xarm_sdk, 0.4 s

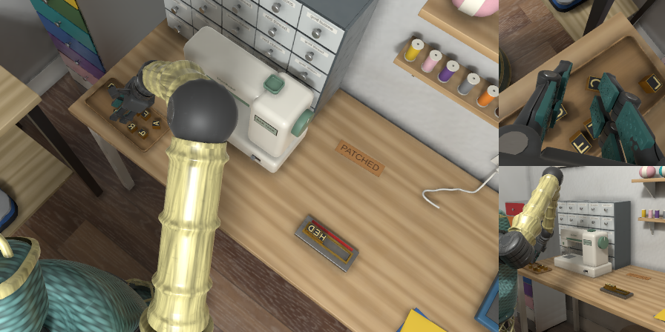R 624 285 81, -24 50 -83, 90 43 0, 34. Camera 176 -281 1286, 36 11 -93, 44 -90 6
arm.set_servo_cartesian([623.9, 284.5, 81.5, -179.9, -33.4, 115.5])
arm.set_gripper_position(260)

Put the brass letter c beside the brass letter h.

arm.set_servo_cartesian([629.5, 333.1, 74.1, -180.5, -32.9, 118.1])
